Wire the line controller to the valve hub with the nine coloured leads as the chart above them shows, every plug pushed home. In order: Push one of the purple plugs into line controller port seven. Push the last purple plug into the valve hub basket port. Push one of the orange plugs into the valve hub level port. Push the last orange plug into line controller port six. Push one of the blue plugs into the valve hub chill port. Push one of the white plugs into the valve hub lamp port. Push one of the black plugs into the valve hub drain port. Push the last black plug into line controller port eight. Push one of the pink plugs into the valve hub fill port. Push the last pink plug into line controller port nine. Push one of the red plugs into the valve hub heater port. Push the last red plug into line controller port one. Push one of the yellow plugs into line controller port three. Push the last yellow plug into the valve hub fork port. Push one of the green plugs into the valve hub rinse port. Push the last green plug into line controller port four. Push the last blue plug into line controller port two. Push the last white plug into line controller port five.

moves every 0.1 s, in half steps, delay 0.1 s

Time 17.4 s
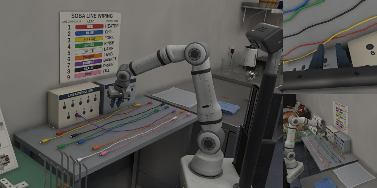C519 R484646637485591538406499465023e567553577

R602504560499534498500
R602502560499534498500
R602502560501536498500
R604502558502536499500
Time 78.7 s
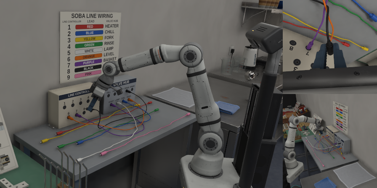C519 R448638598459591504490500400013e558555574

R514516561500538500500
R504530557500538500500
R494542549500538500500
R486550541500538500500
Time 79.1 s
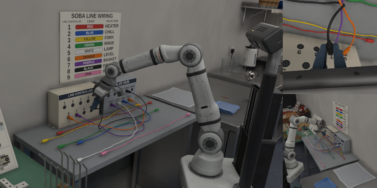C519 R449644610462591515463500407013e555557576

R483552531500538500500
R484550525502536499500
R486540516502532499500
R488530511501528502500
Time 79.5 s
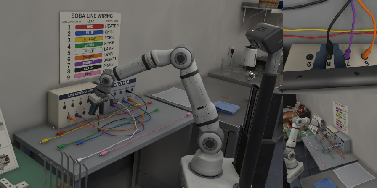C519 R446654615468591524441500419013e547561578

R493516506501516502500
R499506502500506500500
hold
hold
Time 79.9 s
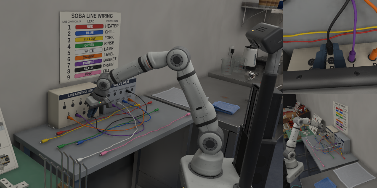C519 R445656616469591527435500424013e545562578

R491498506
R483498515
R478500518
R480500518
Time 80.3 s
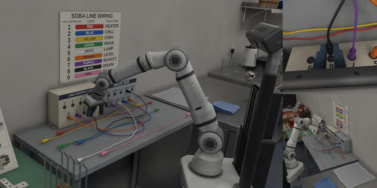C519 R442656619469591526435500424013e542563579

R481498515
R483500515
R481500515
R479500516
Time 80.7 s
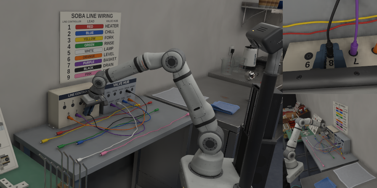C519 R439656621470592526435500424013e539565581

R481500515
hold
R491500506
R495500503
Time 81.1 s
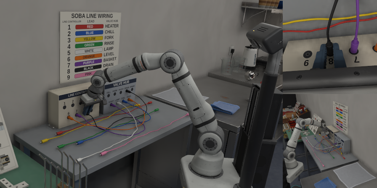C519 R438656622470592526435500424013e538566582

R497500503
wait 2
R496500501501500502510
R498500501
hold
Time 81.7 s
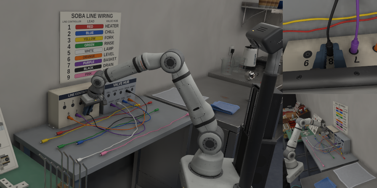C519 R438656622470592526435500424013e539566581

R502496499
R520478497
R540458496
R567450505501510502500
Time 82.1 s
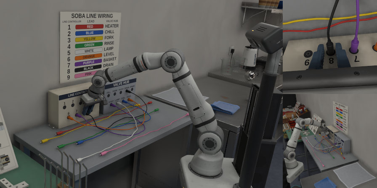C519 R441653622469591526435500424023e543563580

R589458518500518500500
R605468531500526500500
R610478535499530498500
R611486539499534498500
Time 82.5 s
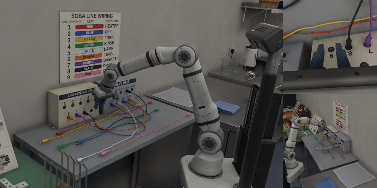C519 R462645627473591531423499436023e559555578

R610490542499534498500
R611492544500534500500
R611494544502532499500
R611496544499532498500
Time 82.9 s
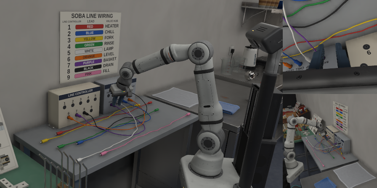C519 R483643635480591536411499453023e573551575

R609496544499534498500
R609496544499534498500
R611496544501532498500
R611496545499532498500
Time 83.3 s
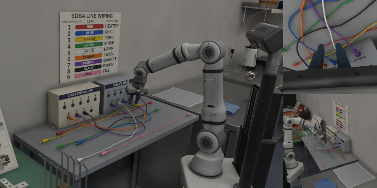C519 R505642643489591539403500475023e583550571

R611496545500534500500
R611496544500534500500
R611496544501534498500
R611496545501534498500
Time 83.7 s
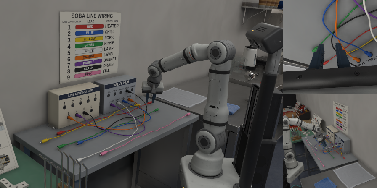C519 R528641653498591540400499498023e589549567

R609496546499534498500
R611496544500532500500
R611496544499532498500
R611498545501534498500
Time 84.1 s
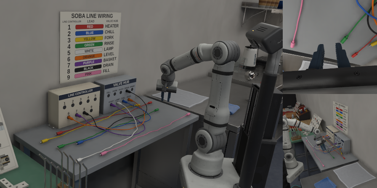C519 R551641662508592539402499521023e591549565

R609502546501534498500
R607516545501534498500
R602532542499532498500
R581558535500532500500
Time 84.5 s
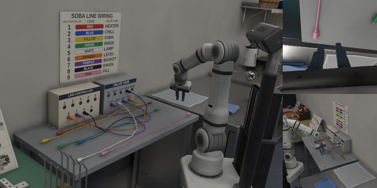C519 R574643671518591536410500544023e590549570

R558576526500532500500
R531574515501530498500
R512558507501524498500
R502532501500514500500
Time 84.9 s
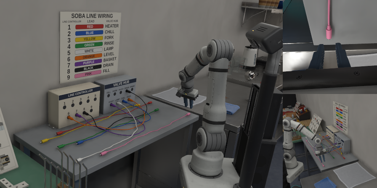C519 R584657675526591532422500562023e587551582

hold
hold
hold
R500512500
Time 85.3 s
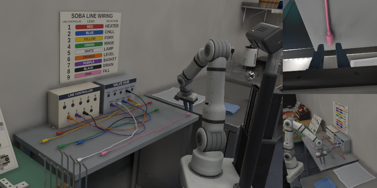C519 R584659675526591531424500565023e587551583

R500524500
R500530500
R500528500
R500520500
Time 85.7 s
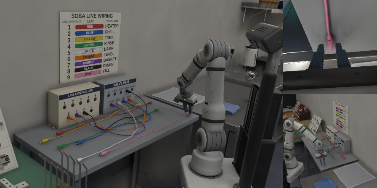C519 R584664675526591530424500565023e586552587

R500510500
R500504500
hold
hold
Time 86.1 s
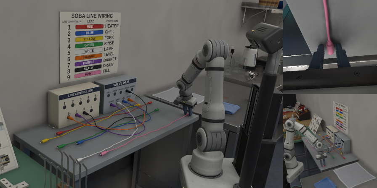C519 R584666675526591531424500565023e586552588

R500500500500500500477
hold
hold
hold
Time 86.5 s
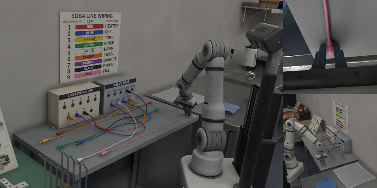C519 R584666675526591531424500565013e586552588

hold
hold
R493474498500490500500
R482446494500478500500
R461428483502468499500
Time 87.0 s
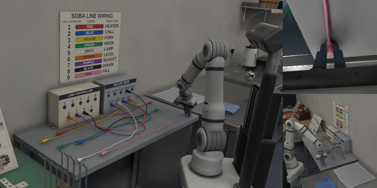C519 R583663675525591532421500562012e587551583

R440428476500464500500
R422434469500462500500
R410444465500462500500
R404454463500462500500
